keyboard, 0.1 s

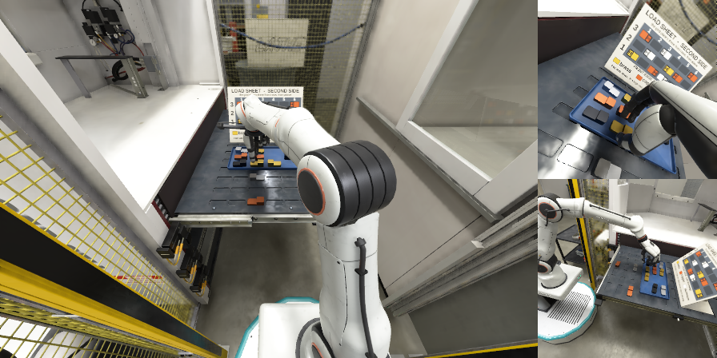R -72 476 697, 0 100 1, 2 -1 100, 34, tips 21 39 176, 33 94 178, 9 94 178, -14 57 92, -31 57 81. Base. Head 0 42. Camera 562, 0 67 74, 100 0 0

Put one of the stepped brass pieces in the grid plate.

> a1 w23 e1 x1
